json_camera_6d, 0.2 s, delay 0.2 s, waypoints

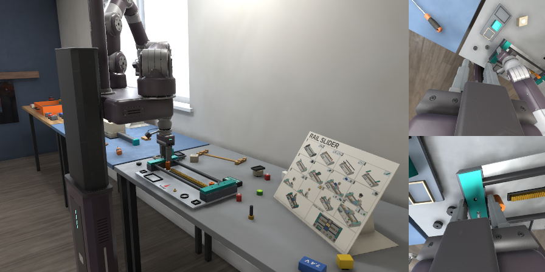R -192 112 1639, 1 97 25, 61 19 -77, 43. L -303 -241 1700, 1 97 24, 85 12 -52, 32. Base. Camera 567, -1 -97 -24
{"right": {"position": [-0.192, 0.112, 1.639], "rotation": [0.794, -0.161, 0.586, 0.608, 0.189, -0.771], "gripper": 0.043}, "left": {"position": [-0.303, -0.241, 1.700], "rotation": [0.529, -0.213, 0.821, 0.848, 0.116, -0.517], "gripper": 0.032}, "base": [0.000, 0.000, 0.000]}

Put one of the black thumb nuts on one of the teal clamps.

{"right": {"position": [-0.192, 0.111, 1.639], "rotation": [0.789, -0.163, 0.592, 0.614, 0.192, -0.766], "gripper": 0.041}, "left": {"position": [-0.303, -0.241, 1.699], "rotation": [0.529, -0.213, 0.821, 0.848, 0.117, -0.517], "gripper": 0.032}, "base": [-0.001, 0.001, 0.000]}
